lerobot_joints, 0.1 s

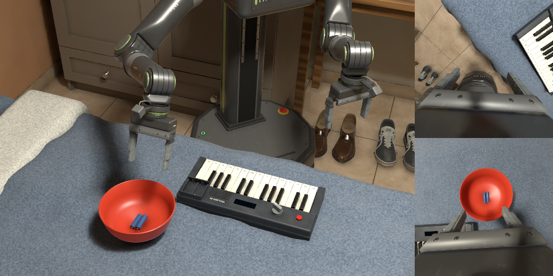R joints 22 57 83 38 -88 42, 547 -606 756, 30 -30 -90, -70 -71 0, 84. L joints 56 -19 62 -6 -116 25, 596 -34 752, 0 0 -100, 0 -100 0, 110. Torso joints 537. Camera 1656 -922 1749, -71 31 -63, 40 92 0
{"right_j1.pos": 21.7, "right_j2.pos": 56.9, "right_j3.pos": 83.2, "right_j4.pos": 38.3, "right_j5.pos": -88.5, "right_j6.pos": 41.8, "right_grip.pos": 76, "left_j1.pos": 56.2, "left_j2.pos": -19.0, "left_j3.pos": 62.0, "left_j4.pos": -5.7, "left_j5.pos": -115.7, "left_j6.pos": 24.8, "left_grip.pos": 100, "t1.pos": 536.5}

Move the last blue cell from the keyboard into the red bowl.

{"right_j1.pos": 21.6, "right_j2.pos": 57.1, "right_j3.pos": 83.3, "right_j4.pos": 38.6, "right_j5.pos": -88.4, "right_j6.pos": 41.8, "right_grip.pos": 100, "left_j1.pos": 56.2, "left_j2.pos": -19.0, "left_j3.pos": 62.0, "left_j4.pos": -5.8, "left_j5.pos": -115.7, "left_j6.pos": 24.8, "left_grip.pos": 100, "t1.pos": 536.5}
